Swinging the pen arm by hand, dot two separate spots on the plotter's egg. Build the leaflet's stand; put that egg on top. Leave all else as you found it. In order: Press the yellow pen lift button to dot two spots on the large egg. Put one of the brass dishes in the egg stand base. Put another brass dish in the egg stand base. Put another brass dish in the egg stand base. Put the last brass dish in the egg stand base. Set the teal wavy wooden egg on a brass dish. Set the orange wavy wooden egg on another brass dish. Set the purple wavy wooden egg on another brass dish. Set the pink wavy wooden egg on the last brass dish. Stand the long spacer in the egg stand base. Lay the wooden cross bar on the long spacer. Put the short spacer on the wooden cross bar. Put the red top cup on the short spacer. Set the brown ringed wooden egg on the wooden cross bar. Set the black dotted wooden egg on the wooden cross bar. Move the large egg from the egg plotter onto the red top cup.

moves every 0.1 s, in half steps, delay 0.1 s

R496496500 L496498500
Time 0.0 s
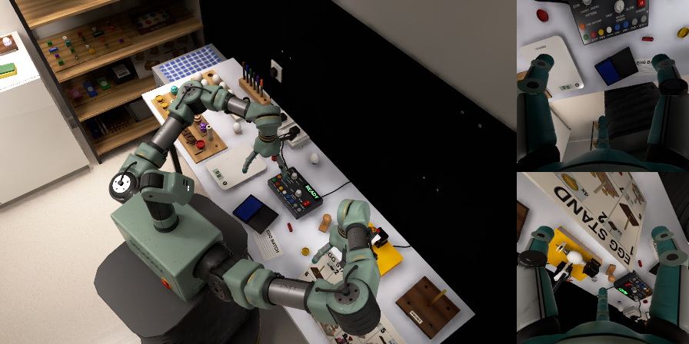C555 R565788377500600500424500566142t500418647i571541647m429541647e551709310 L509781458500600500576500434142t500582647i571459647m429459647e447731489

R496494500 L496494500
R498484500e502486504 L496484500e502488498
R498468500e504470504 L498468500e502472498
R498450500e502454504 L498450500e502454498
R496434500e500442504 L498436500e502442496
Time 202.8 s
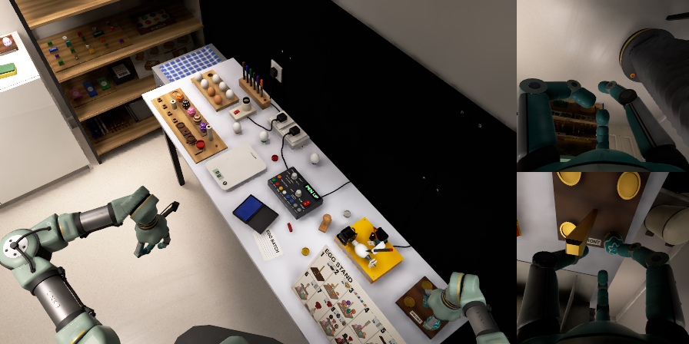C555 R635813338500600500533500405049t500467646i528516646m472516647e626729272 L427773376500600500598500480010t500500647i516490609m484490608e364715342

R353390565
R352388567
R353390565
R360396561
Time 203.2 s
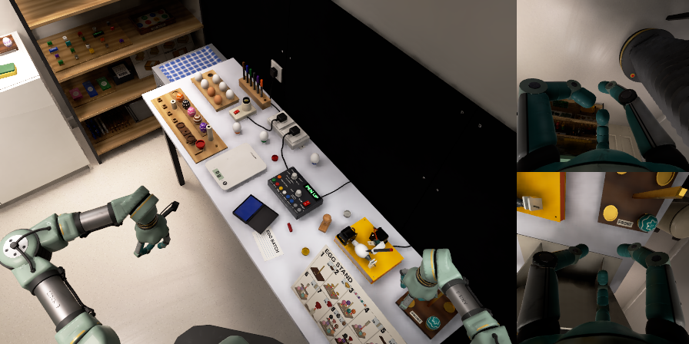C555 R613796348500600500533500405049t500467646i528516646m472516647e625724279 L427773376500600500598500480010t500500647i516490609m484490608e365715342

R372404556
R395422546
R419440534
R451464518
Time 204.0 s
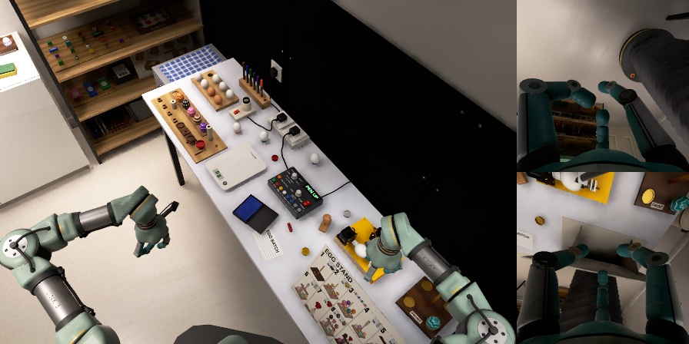C555 R587777360500600500533500405049t500467646i528516646m472516647e618715296 L427773376500600500598500480010t500500647i516490609m484490608e364715342

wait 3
R500498497
hold
hold
B501501500
B503503500
B507506500
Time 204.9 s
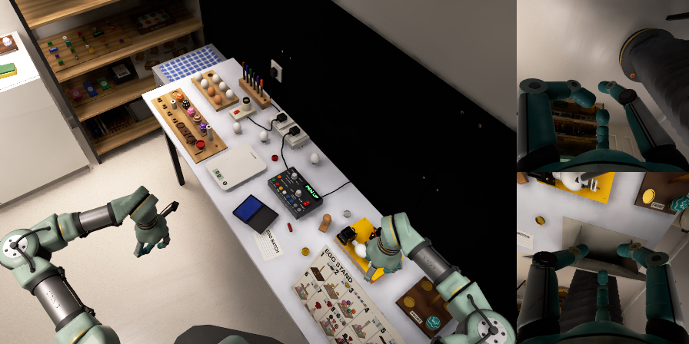C555 R587777360500600500533500406049t500467646i528516646m472516647e618715296 L427773376500600500598500480010t500500647i516490609m484490608e364715342

B511509500
B515513500
B519517500
R497498500 B522520500
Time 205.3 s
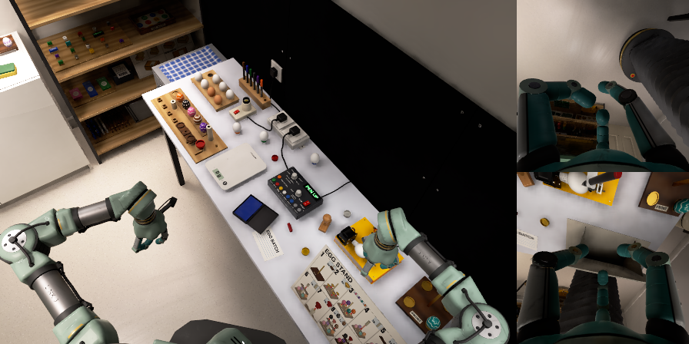C555 R585777364500600500533500405049t500467646i528516646m472516647e616715301 L425773380500600500598500480010t500500647i516490609m484490608e362715347

B525523500
B529525500
B533528500
B536531500
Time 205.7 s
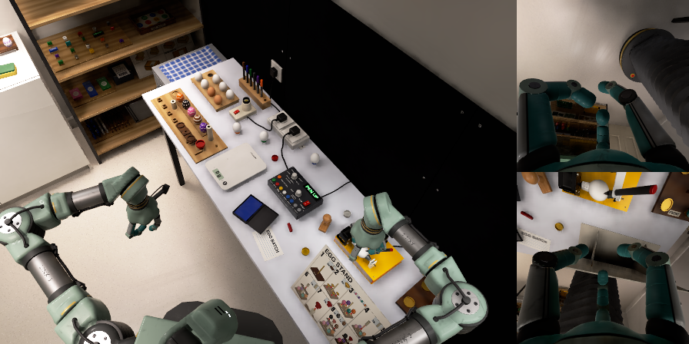C555 R578777376500600500533500405049t500467646i528516646m472516647e608715313 L417773392500600500598500480010t500500647i516490609m484490608e355715359

B538534500
B541537500
B544539500
B547541499
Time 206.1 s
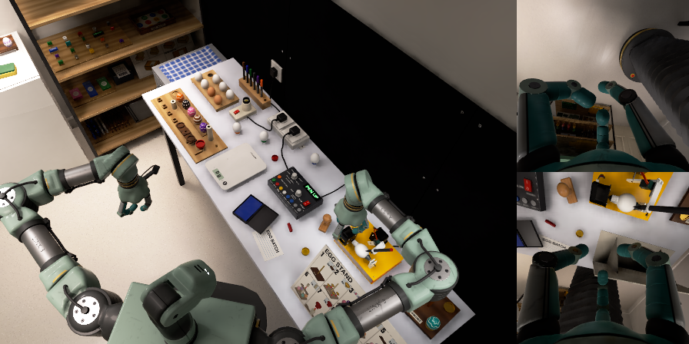C555 R567778395500600500533500406049t500467646i528516646m472516647e598715331 L407773411500600500598500480010t500500647i516490609m484490608e344715378

B549543499
B550545500
B552547500
B554548500
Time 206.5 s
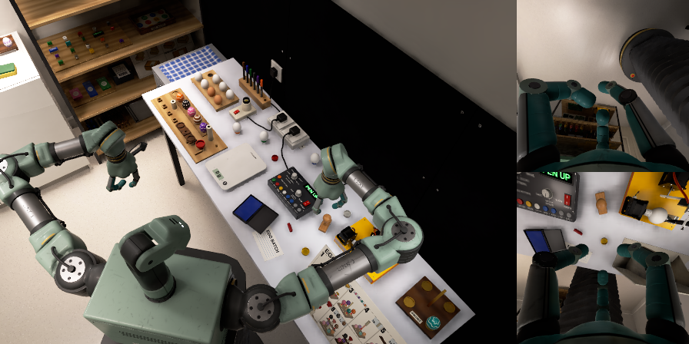C555 R553777418500600500533500405049t500467646i528516646m472516647e584715354 L393773434500600500598500480010t500500647i516490609m484490608e330715401

B556549500
B557550500
B557551500
B558551500
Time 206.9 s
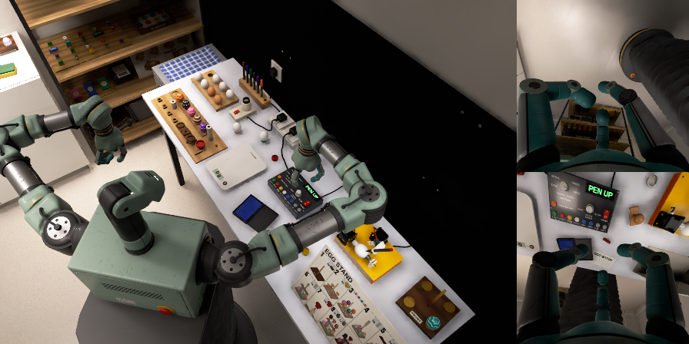C555 R538777444500600500533500405049t500467646i528516646m472516647e568715381 L377773461500600500598500480010t500500647i516490609m484490608e315715428

B558551500
B558551500
B558552500
B558551500
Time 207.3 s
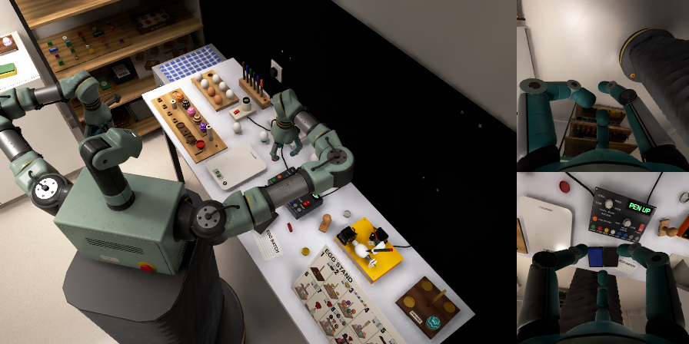C555 R521777473500600500533500405049t500467646i528516646m472516647e552715409 L361773489500600500598500480010t500500647i516490609m484490608e298715456

B557551499
B556550499
B555549500
B554547500
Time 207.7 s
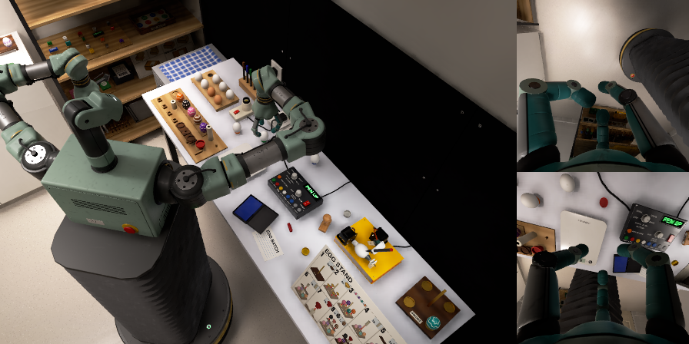C555 R505777500500600500532500405049t500467646i528516646m472516647e536715436 L344773517500600500598500480010t500500647i516490609m484490608e282715483

B552546500
R500498497 B550544500
B548542500
B546540500
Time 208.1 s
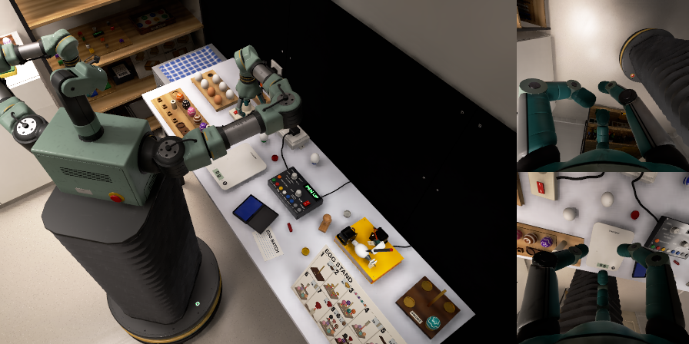C555 R490777526500600500532500405049t500467646i528516646m472516647e521715462 L330773542500600500598500480010t500500647i516490609m484490608e267715509

B543538500
B540536500
B538533500
B535531500
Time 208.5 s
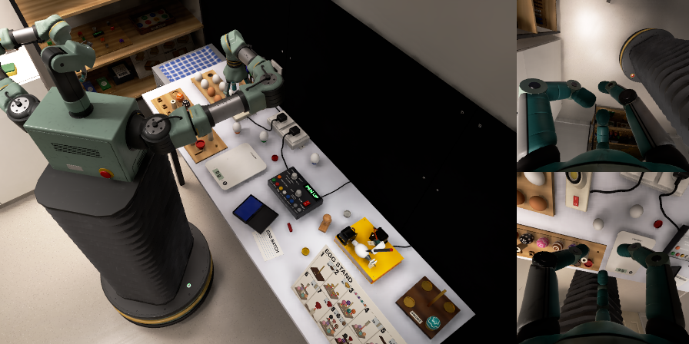C555 R478777547500600500532500405049t500467646i528516646m472516647e509715483 L317773563500600500598500480010t500500647i516490609m484490608e255715530

B531528500
B528525499
B525521500
B521518500
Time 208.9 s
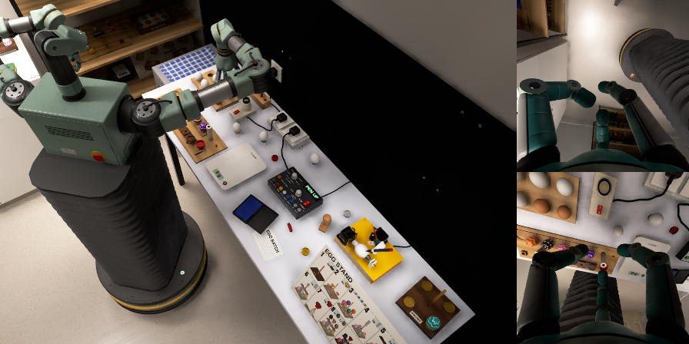C555 R468777562500600500532500405049t500467646i528516646m472516647e500715498 L308773579501600500598499480010t500500647i516490609m484490608e246715545

B517515500
B513512500
B510509500
B506506500
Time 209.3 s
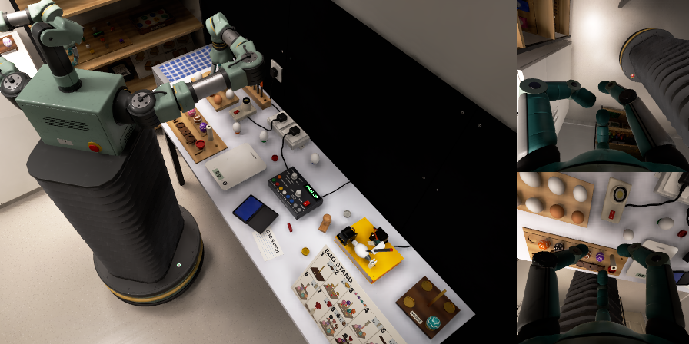C555 R463777571500600500532500405049t500467646i528516646m472516647e495715507 L303773588500600500598500480010t500500647i516490609m484490608e241715554

hold
hold
hold
hold
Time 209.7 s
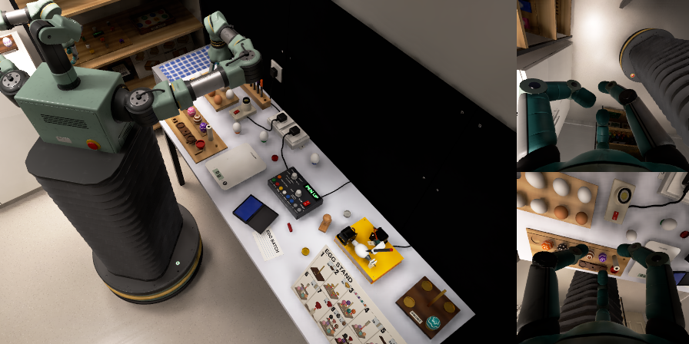C555 R462777573500600500532500405049t500467646i528516646m472516647e493715509 L302773589500600500598500480010t500500647i516490609m483490608e239715556

hold
hold
hold
hold
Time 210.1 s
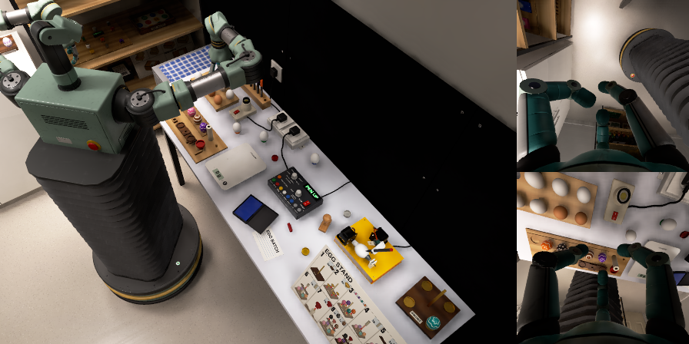C555 R463777573500600500532500405049t500467646i528516646m472516647e493715509 L302773589500600500598500480010t500500647i516490609m484490608e240715556

hold
hold
hold
hold
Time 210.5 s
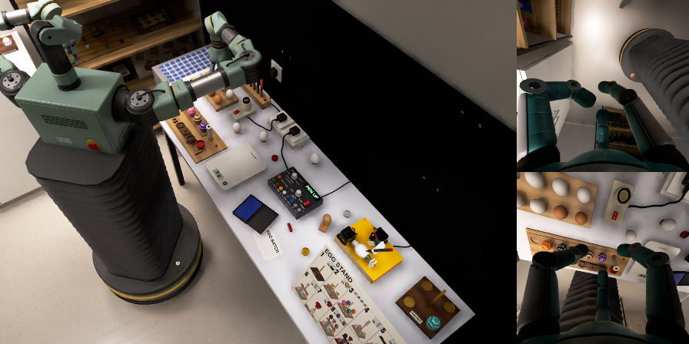C555 R462777572500600500532500405049t500467646i528516646m472516647e493715509 L302773589500600500598500480010t500500647i516490609m484490608e239715556

R484508504500494500500
R467520512500488500500
R438540522500478500500
R414556534500470500500
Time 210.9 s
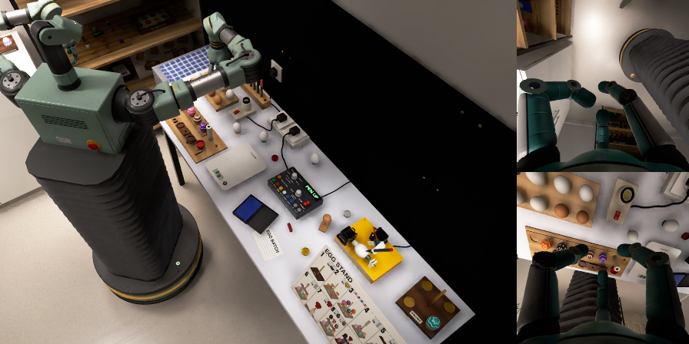C555 R460779574500600500535500406049t500467646i528516646m472516647e493716510 L302773589500600500598500480010t500500647i516490609m484490608e239715556

R390574543500460500500
R371586549500454500500
R361594553500450500500
R354598555501448501500
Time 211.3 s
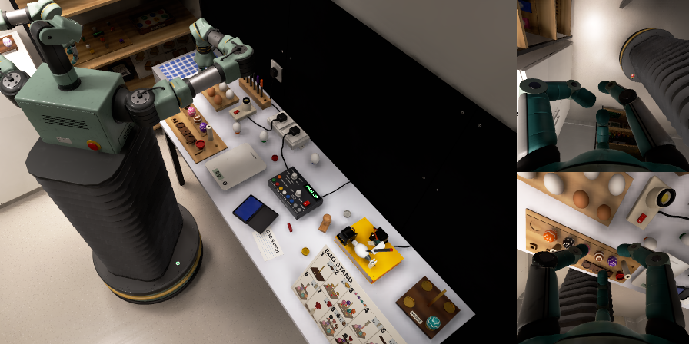C555 R444791580501600499554499416049t500467646i528516646m472516647e486720522 L302773589500600500598500480010t500500647i516490609m484490608e240715556

R354600555501448501500
R357598555501448501500
R367590551501452501500
R381582546501458501500
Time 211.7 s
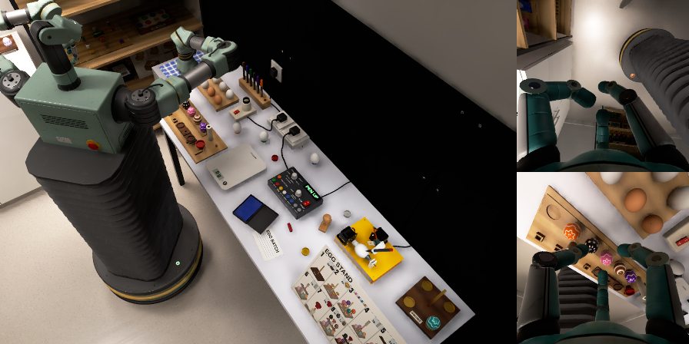C555 R422806589500600499575499434049t500467646i528516646m472516647e472729539 L302773589500600500598500480010t500500647i516490609m484490608e239715556

R411570531501468501500
R443558518503478500500
R471538508
R489520502
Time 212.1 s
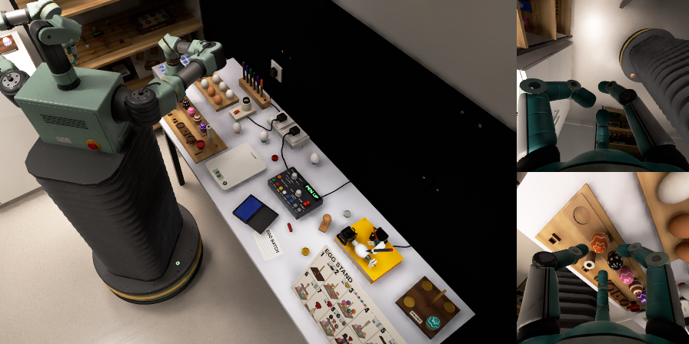C555 R408817594500600499585499447049t500467646i528516646m472516647e458736549 L302773589500600500598500480010t500500647i516490609m484490608e239715556

hold
hold
hold
hold
R501510499
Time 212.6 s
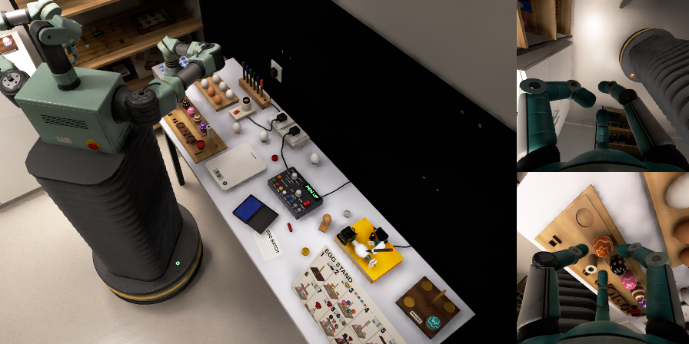C555 R407819595500600500586500448049t500467646i528516646m472516647e456738549 L302773589500600500598500480010t500500647i516490609m484490608e239715556

R501526499
R501542499
R501550499
R500550497
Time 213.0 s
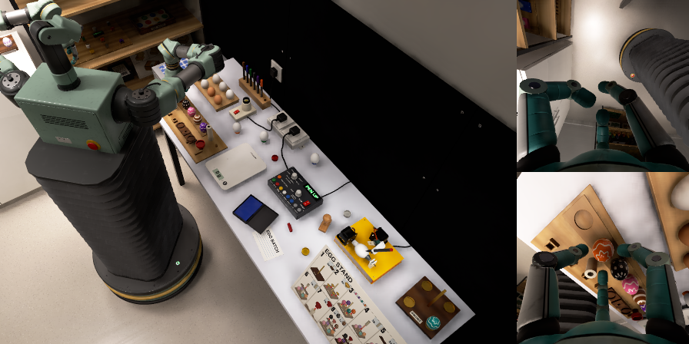C555 R407823595500600500586500448049t500467646i528516646m472516647e456740549 L302773589500600500598500480010t500500647i516490609m484490608e239715556

R500544497
R502530496
hold
hold
